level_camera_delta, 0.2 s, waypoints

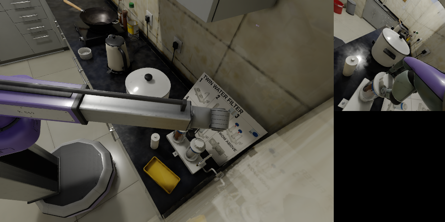R 154 618 351, 0 100 1, -50 -1 87, 32, tips 14 24 122, 23 72 123, 4 70 123, -8 29 64, -17 31 56. Base. Camera 812, 10 83 56, 99 -12 0

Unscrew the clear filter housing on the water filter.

R499501501499498501486t506544477i498474493m501476489r500500499l501499501 B499500500
